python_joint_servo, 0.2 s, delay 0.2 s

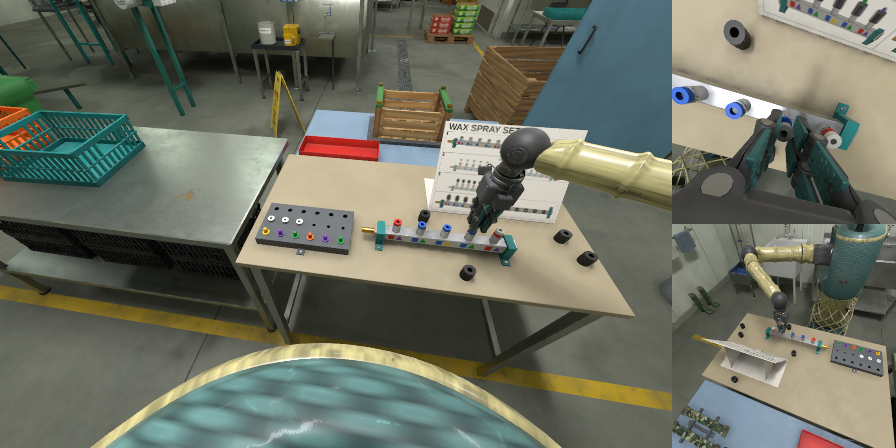R joints 106 62 71 115 95 82 -129, 665 -313 94, 0 1 -100, 0 -100 -1, 17. Torso joints 642. Base. Camera 129 11 619, 66 10 -74, 15 -99 0
arm.servo_j([1.849, 1.080, 1.242, 2.003, 1.659, 1.434, -2.245])
arm.gripper.move(0.017)
torso.move(0.642)
base.move(0.000, 0.000, 0.000)

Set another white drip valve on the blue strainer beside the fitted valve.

arm.servo_j([1.840, 1.080, 1.235, 2.003, 1.649, 1.423, -2.244])
arm.gripper.move(0.009)
